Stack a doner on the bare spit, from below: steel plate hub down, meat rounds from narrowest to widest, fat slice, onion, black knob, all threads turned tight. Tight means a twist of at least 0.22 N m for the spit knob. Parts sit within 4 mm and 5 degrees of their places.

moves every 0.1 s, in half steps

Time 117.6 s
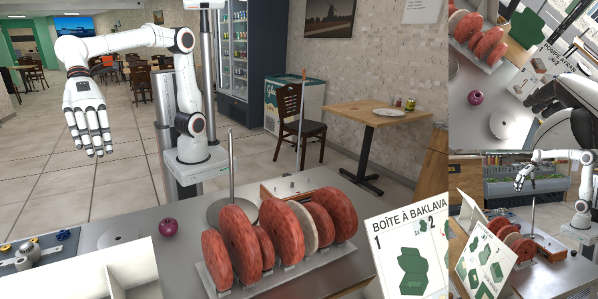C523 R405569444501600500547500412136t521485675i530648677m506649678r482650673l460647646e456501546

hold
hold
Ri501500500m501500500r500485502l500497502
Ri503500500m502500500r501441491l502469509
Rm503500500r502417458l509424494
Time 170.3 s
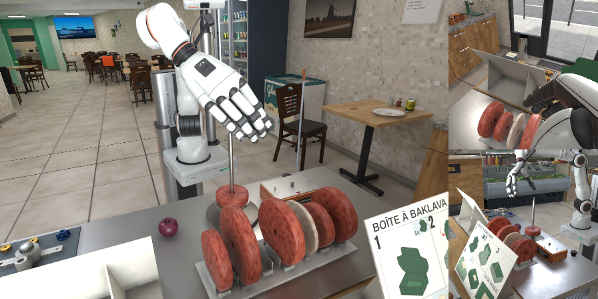C523 R514546419542584535554509416136t521485675i530648677m506648678r482649673l461645647e460505523

R585538471490496527500
R581556473493496523500
R576568474493498519500
R572572474494498515500
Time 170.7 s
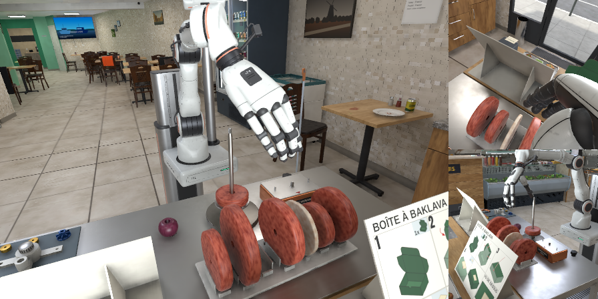C523 R533558412520593532554516417136t521485675i530648677m506648678r482649673l461645647e468508515

R570574475494498515500
R568576477494498515500
R570576477494498515500
R570576475494496515500
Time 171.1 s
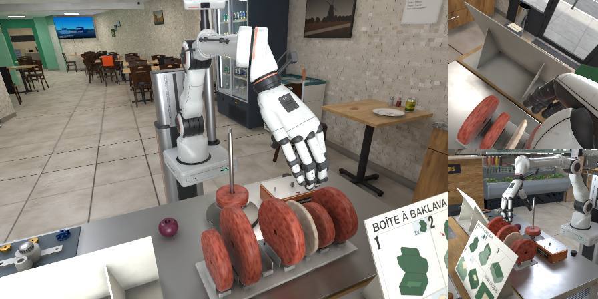C523 R547574406508596529553520418136t521485675i530648677m506648678r482649673l461645647e477514506

R570576475494496515500
R570578477494498515500
R565580481494498513500
R555584485494498513500
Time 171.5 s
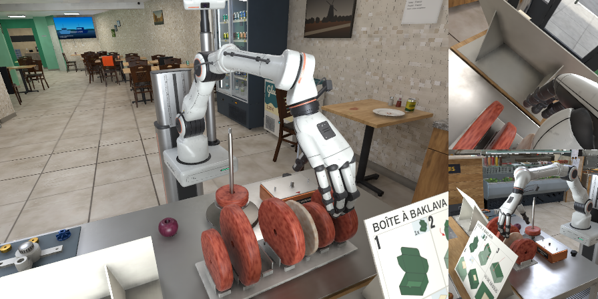C523 R562590401495597525552524418136t521485675i530648677m506648678r482649673l461645647e489524497

R529572496
R509558505498500502500
R497532506498500500500
R495512503
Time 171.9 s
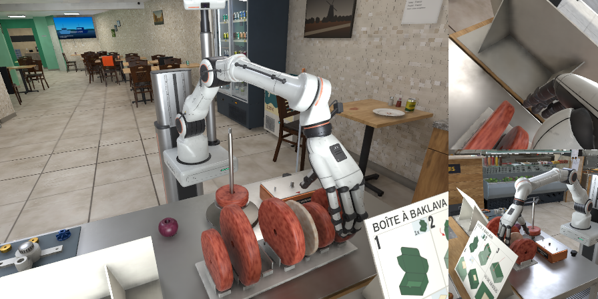C523 R567603401491597523552525418136t521485675i530648677m506648678r482649673l461645647e493527496

hold
R496500501
hold
hold
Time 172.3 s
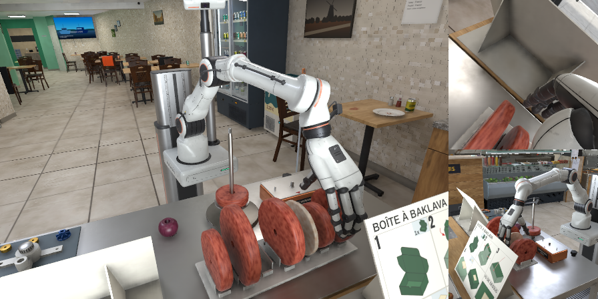C523 R566603401491597523552524418136t521485675i530648677m506648678r482649673l461645647e493527496

hold
R496498499
hold
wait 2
R495514507
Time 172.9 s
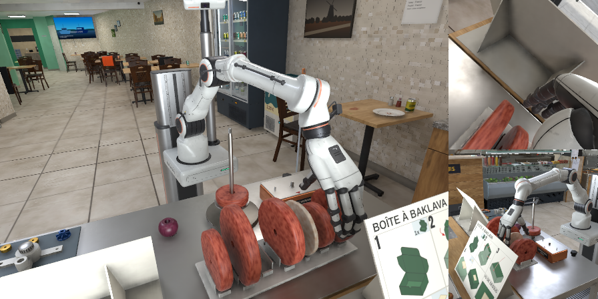C523 R566603400491597523552524418136t521485675i530648677m506648678r482649673l461645647e492527496

R492528511
R490540513
R492544513
R492548515
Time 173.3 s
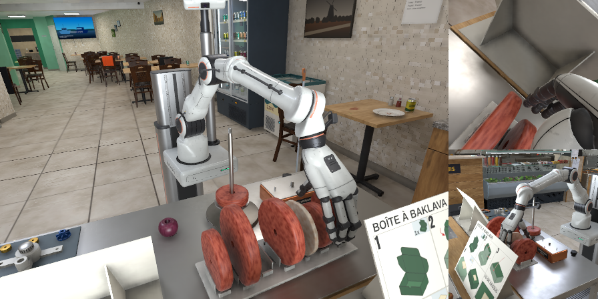C523 R565611403491597523552524418136t521485675i530648677m506648678r482649673l461645647e492525497

R494542513
R495532509
R495524507
R495512505
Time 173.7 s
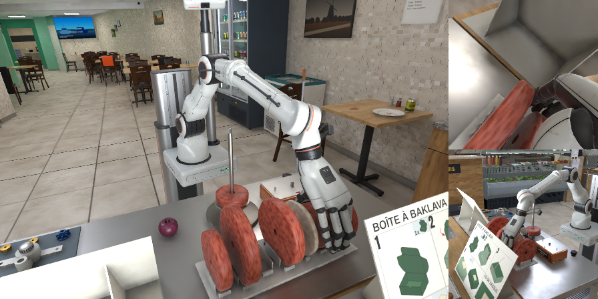C523 R564619405491597523552525418136t521485675i530648677m506648678r482649673l461645647e491525498

hold
hold
Rt500501501i500499501m500498500r500497500l500498501
Rt500506501i500493501m500492500r500492500l500493504
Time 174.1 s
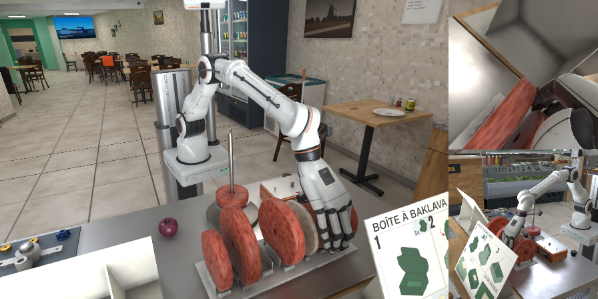C523 R564620405491597523552524418136t521486676i530647677m506647678r482647673l461643648e491525498

Rt500510501i500489501m500489500r500488500l500490505
Rt500511501i500491500m500489500r500488500l500490504
Rt500512500i500495498m500488500r500488500l500493503
Rt500499500i500493499m500502500r500495500l500499501
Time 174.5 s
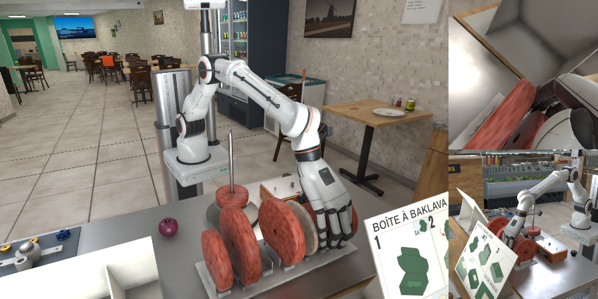C523 R564620405491597523552524418119t522495676i530634678m506638678r482632672l461632653e491525498

Rt500506501i500501500m500499500r500499500l500503499
Rt499520502i500496501m500496500r500501500
Rt500532502i500490502m500491500r500499500
Rt501533501i500487501m500489500r501494501
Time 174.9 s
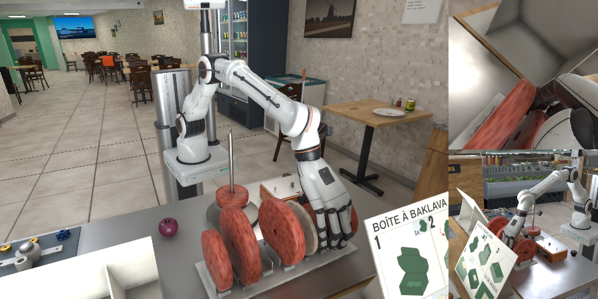C523 R564620405491597523552525418111t522501677i530625680m506642678r481635672l461635652e491525498

Ri500491500m500484500l500499500
Rt499528500m500482500
R500500500500500498500t499528500m500481500r502493500
Rl499500500
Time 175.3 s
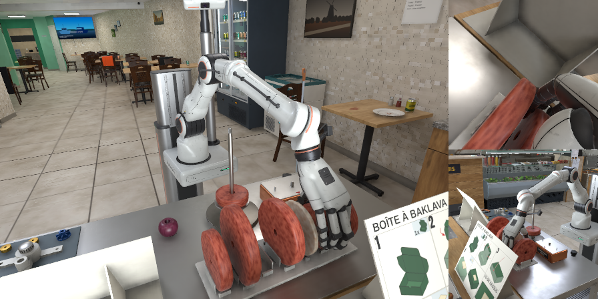C523 R564620405491597524552525418108t523502678i530620679m506642678r481630673l461634652e491525498

hold
Rt499529500r501500500
R500488498
R503468492
R504444486t498528500m500480500r502498500
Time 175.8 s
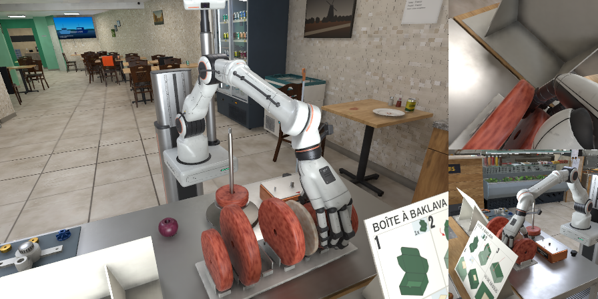C523 R564619405491597524552525418107t523503678i530620679m506643677r481631673l461634652e491525498

R504426484t498528499i499497500m501477500r502494500l500498501
R506418485
R506416485
R500416488501500496500m500476500r502500500
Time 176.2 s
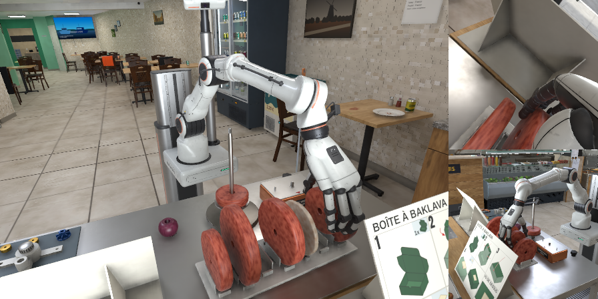C523 R566604401492597524552524418107t522503677i530619679m506644677r481628673l461632653e492526496

R487418494503500490500
R467424506505502480500
R449436519508504471500
R440446528511506465500
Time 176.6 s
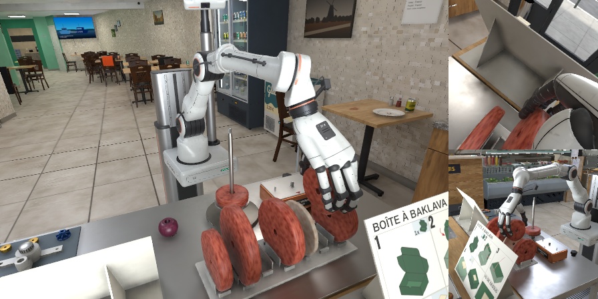C523 R561586402505596527554520418106t522504677i530619679m506644677r482628673l461632653e485521499

R437452530511506463500
R437456530511506465500
R437458532511506465500
R437458534511504465500
